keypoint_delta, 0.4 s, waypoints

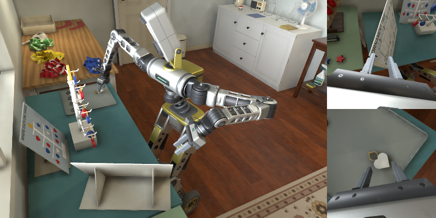R -467 982 1648, -32 94 11, 32 0 95, 56. L 75 709 722, -69 72 -8, -6 5 100, 36. Base. Camera 1026, 1 58 82, 100 -2 0

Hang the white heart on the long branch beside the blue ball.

R492524502500500500500500500 L499500499501501501501501501 B500500500
